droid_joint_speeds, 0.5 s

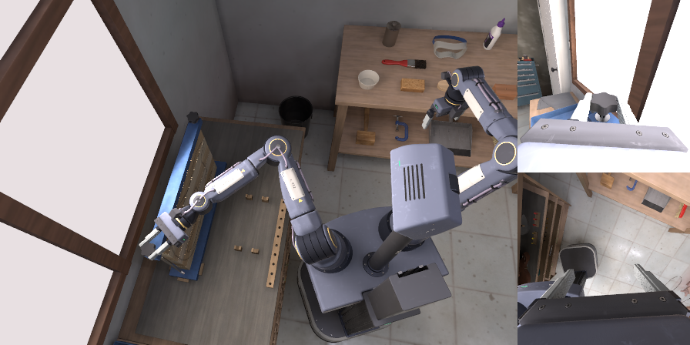R joints 9 -1 -4 98 -20 79 -10, 355 -371 400, 0 0 -100, 0 -100 0, 110. L joints 0 73 -112 104 -6 7 81, 178 728 429, -45 89 -7, 89 45 0, 44. Torso joints 594. Base. Camera -218 361 1517, 46 -4 -89, -26 -96 -9

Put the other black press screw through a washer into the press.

[0.00, 0.00, 0.00, 0.00, 0.00, 0.00, 0.00, 0.00, 0.00, 0.02, 0.01, 0.01, 0.01, -0.01, 0.01, 0.43, 0.000, 0.000, 0.000, 0.000]
